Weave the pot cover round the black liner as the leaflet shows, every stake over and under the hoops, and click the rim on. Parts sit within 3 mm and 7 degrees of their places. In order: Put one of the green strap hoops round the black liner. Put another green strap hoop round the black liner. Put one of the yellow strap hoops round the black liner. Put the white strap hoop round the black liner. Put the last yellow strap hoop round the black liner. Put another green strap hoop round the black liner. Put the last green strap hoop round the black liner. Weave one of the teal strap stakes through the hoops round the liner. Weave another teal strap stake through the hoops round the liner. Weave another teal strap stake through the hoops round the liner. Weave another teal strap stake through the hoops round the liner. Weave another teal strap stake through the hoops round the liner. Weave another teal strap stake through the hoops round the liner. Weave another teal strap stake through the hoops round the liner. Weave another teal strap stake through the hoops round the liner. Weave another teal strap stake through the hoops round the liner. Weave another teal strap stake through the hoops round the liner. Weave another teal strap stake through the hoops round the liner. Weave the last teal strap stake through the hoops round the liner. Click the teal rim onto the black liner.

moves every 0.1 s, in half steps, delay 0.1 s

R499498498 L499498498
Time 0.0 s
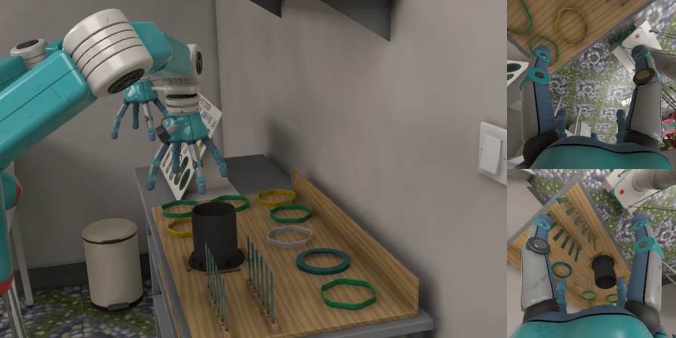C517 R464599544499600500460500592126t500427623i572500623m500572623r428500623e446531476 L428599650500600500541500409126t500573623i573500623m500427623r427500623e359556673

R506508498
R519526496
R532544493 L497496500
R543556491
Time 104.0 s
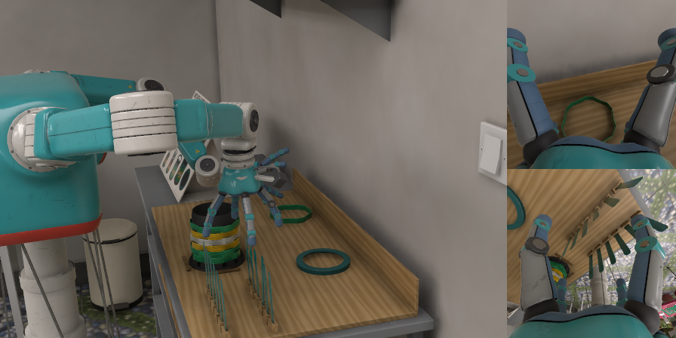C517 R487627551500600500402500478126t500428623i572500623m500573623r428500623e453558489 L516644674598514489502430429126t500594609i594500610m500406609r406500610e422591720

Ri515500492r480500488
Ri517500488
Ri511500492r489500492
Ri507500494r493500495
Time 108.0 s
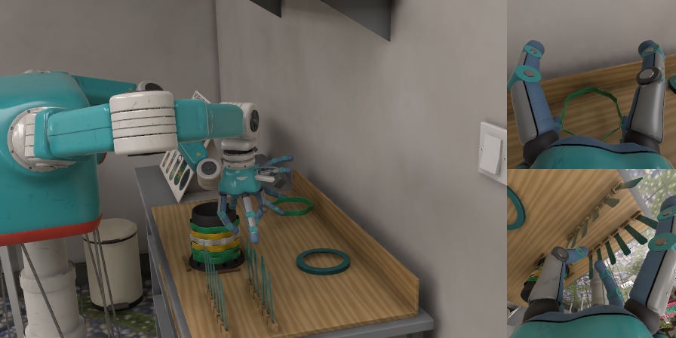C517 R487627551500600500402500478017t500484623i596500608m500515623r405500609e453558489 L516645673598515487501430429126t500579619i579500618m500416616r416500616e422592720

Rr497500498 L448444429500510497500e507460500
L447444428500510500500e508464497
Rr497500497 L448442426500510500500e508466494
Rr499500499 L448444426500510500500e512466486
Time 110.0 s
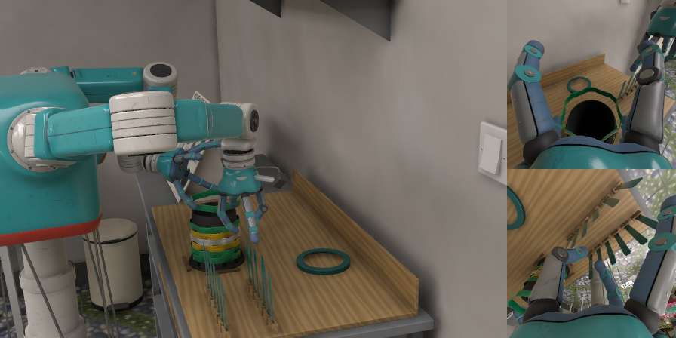C517 R487627551500600500402500478017t500484623i596500608m500515623r404500608e453558489 L469617610590514458479430432126t500579619i579500618m500416616r416500616e434578697

L494508502500504500500
L489518506501506502500
L492522506
L497522502
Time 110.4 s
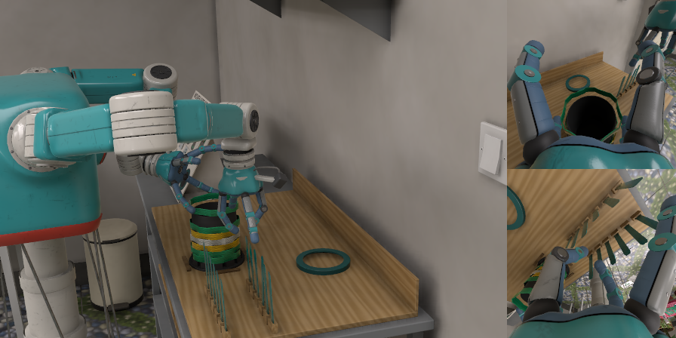C517 R487627551500600500402500478017t500484623i596500608m500515623r404500608e453558489 L468620611588515456478430432126t500579619i579500618m500416616r416500616e434579698

L499520498
L499518498
L497518500
L498514501
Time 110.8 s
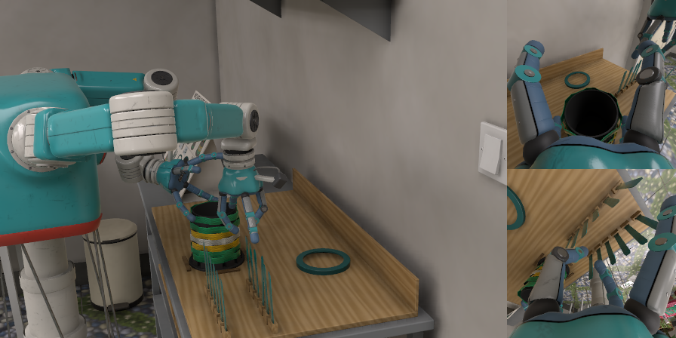C517 R487627551500600500402500478017t500484623i596500608m500515623r404500608e453558489 L468625611588515456478430432126t500579619i579500618m500416616r416500616e434583697

L500506500
hold
hold
L497496500
L500494500t500504497i503500498m500501500r501500500
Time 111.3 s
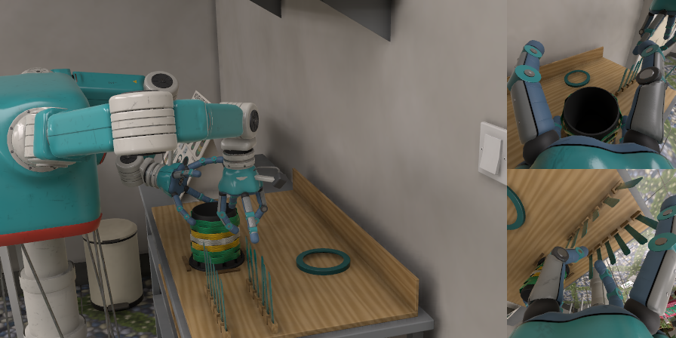C517 R487627551500600500402500478017t500484623i596500608m500515623r404500608e453558489 L468626611588515456478430432126t500579619i579500618m500416616r416500616e434584697

L500492500t500510493i510500494m500495497r495500496
Lt500513490i514500491m500491494r491500493
L497494500t500511492i512500492m500491494r491500494
hold
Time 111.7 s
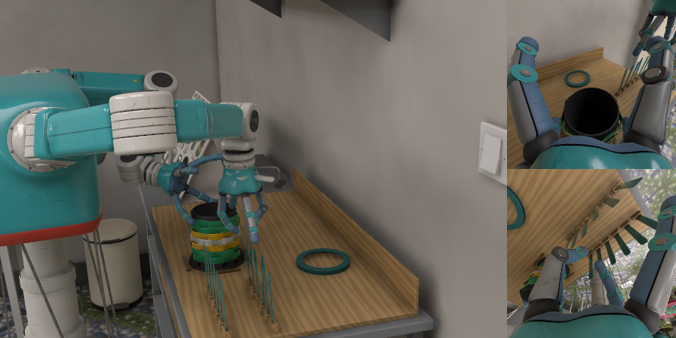C517 R487627551500600500402500478017t500484623i596500608m500515623r404500608e453558489 L468626611588515456478430432126t500587614i587500614m500412613r412500613e434584697

hold
hold
L485492506
L471486514
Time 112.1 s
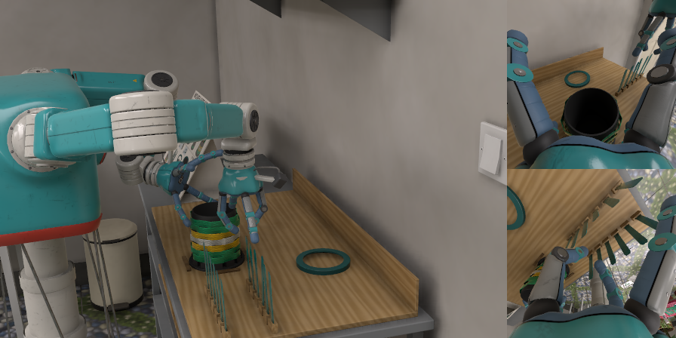C517 R487627551500600500402500478017t500484623i596500608m500515623r404500608e453558489 L468625611588515456478430432126t500594609i592500611m500406610r406500609e434583697

L471474524
L478462534e492466533
L496462558e482452556
L513470582
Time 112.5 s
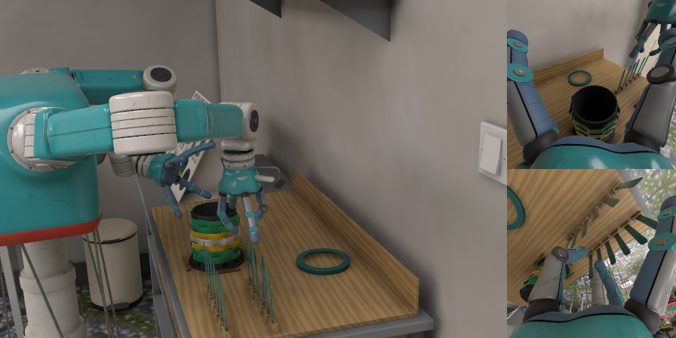C517 R487627551500600500402500478017t500484623i596500608m500515623r404500608e453558489 L462620616588515456478430432126t500594609i592500611m500406610r405500609e432579702

L522482593
L523492595499500498500
L522504593
L523512595
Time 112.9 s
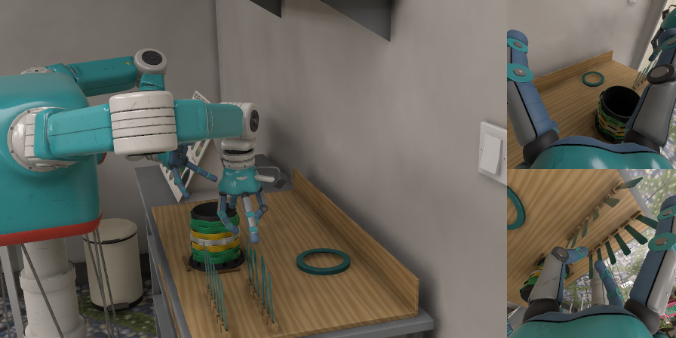C517 R487627551500600500402500478017t500484623i596500608m500515623r404500608e453558489 L467616635588515456477430432126t500594609i592500611m500406610r405500609e423570721

L524516597
L524516597e437492559
L523516595e440496550
L522516593e442502543
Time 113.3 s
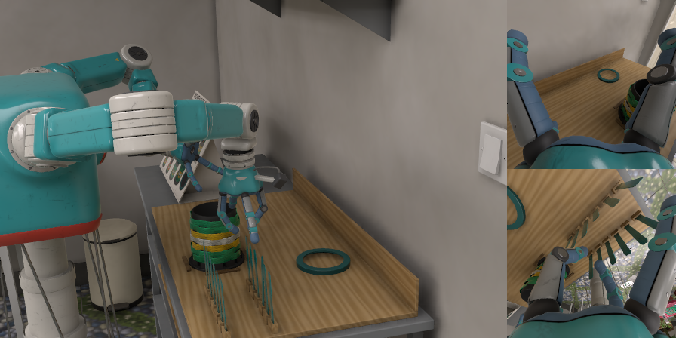C517 R487627551500600500402500478017t500484623i596500608m500515623r404500608e453559489 L473620657588514455477430432126t500594609i592500611m500406610r405500609e409569736

L521514589e446502538
L519514580e456508528
L516508563e469506518
L509504543
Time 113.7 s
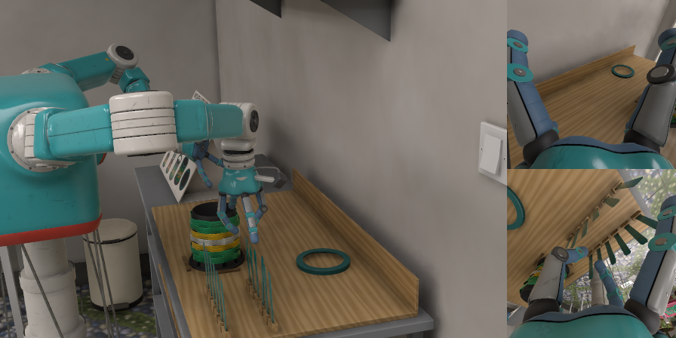C517 R487627551500600500402500478017t500484623i596500608m500515623r404500608e453559489 L478624676588514455477430432126t500594609i592500611m500406610r405500609e398569745

L504502522
hold
hold
hold
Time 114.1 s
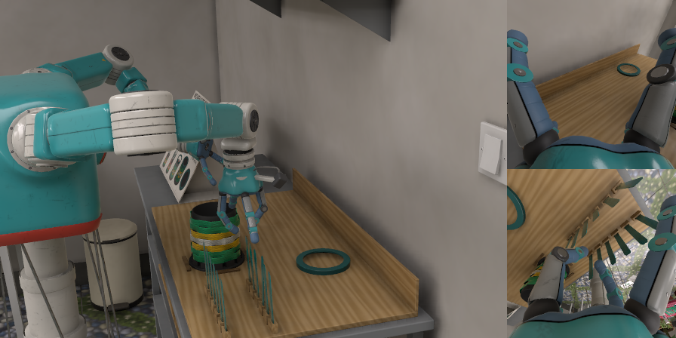C517 R487627551500600500402500478017t500484623i596500608m500515623r404500608e453558489 L480625682588514455477430432126t500594609i592500611m500406610r405500609e395570746

hold
R479502513t500496500m500504500
R459508525
R440512537
R429516545
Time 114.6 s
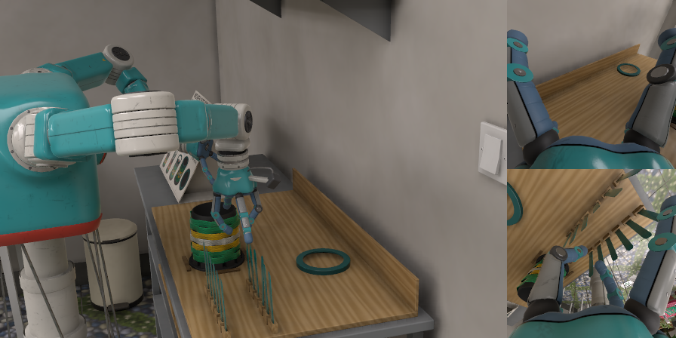C517 R483629554500600500402500478022t500482623i596500608m500517623r404500608e454559489 L480625682588514455477430432126t500594609i592500611m500406610r405500609e395570746

R430518544
R442520536e526508528
R462528523
R481536511
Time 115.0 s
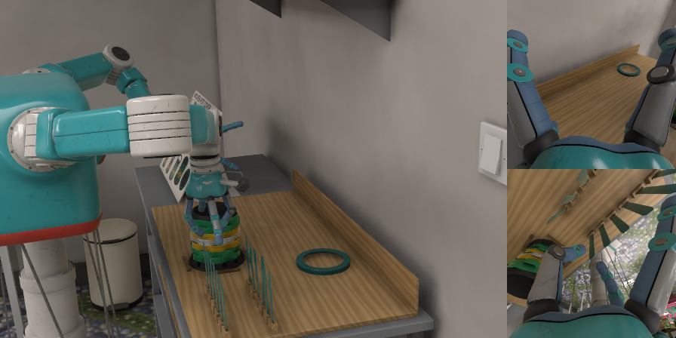C517 R469633563500600500402500478025t500481623i596500608m500519623r404500608e459561494 L480625682588514455477430432126t500594609i592500611m500406610r405500609e395570746

R492540503
R497534500
R499518498
hold
